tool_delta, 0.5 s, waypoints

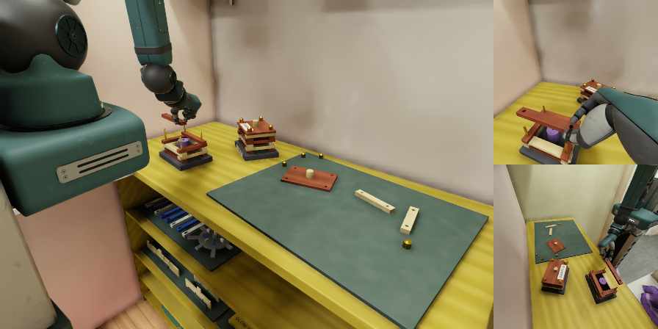R -205 255 885, -39 79 48, 78 1 62, 7, tips 15 31 125, 16 60 126, 6 45 63. Base. Camera 424, 0 42 91, 100 1 0

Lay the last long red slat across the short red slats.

R487496532501501499493t501511497i502490497m500500500 B500500500
